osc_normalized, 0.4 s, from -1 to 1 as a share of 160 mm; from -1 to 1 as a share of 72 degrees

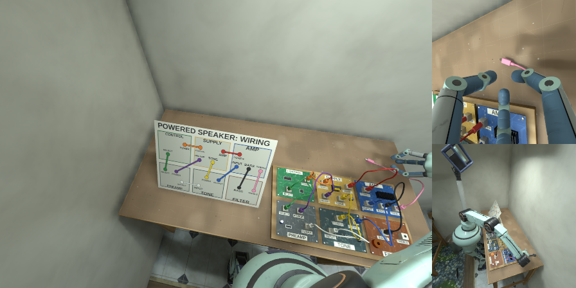R 512 -430 88, 43 45 -78, -50 -60 -63, 26, tips 0 -21 146, 19 10 147, -18 11 147. Base. Camera 37 224 754, 53 11 -84, 20 -98 0

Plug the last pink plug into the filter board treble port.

[0.065, 0.044, -0.218, 0.025, 0.011, -0.032, 0.63, 0.000, 0.000, 0.000, 0.000, 0.000, 0.000, 0.000, 0.000, 0.000, 0.000, 0.000, 0.000]
